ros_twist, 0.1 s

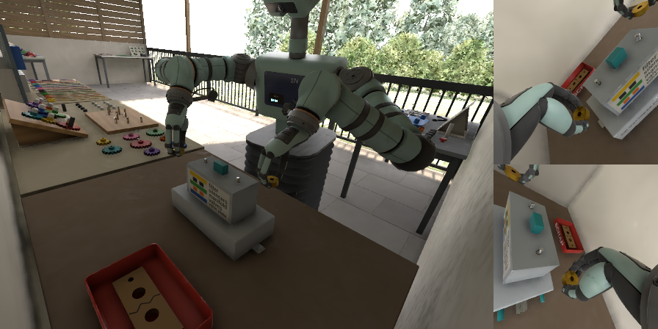R 594 -44 944, 1 0 -100, 88 47 0, 22, tips 13 22 104, 20 57 105, 6 56 105. L 560 215 944, 0 0 -100, -98 22 0, 21, tips 13 -22 104, 21 -57 106, 6 -56 105. Base. Camera 947 408 1185, -74 -50 -44, -59 81 7

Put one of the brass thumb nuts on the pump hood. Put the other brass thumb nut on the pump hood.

right_twist: {linear: {x: -0.070, y: 0.191, z: 0.027}, angular: {x: -0.01, y: 0.00, z: 0.54}}
right_gripper: {position: 0.007}
right_thumb: {thumb_x: 0.000, thumb_y: 0.000, thumb_z: 0.000}
right_index: {index_x: 0.000, index_y: 0.000, index_z: 0.000}
right_middle: {middle_x: 0.000, middle_y: 0.000, middle_z: 0.000}
left_twist: {linear: {x: 0.068, y: -0.182, z: 0.024}, angular: {x: 0.00, y: 0.00, z: 0.00}}
left_gripper: {position: 0.007}
left_thumb: {thumb_x: 0.000, thumb_y: 0.000, thumb_z: 0.000}
left_index: {index_x: 0.000, index_y: 0.000, index_z: 0.000}
left_middle: {middle_x: 0.000, middle_y: 0.000, middle_z: 0.000}
cmd_vel: {linear: {x: 0.000, y: 0.000}, angular: {z: 0.00}}
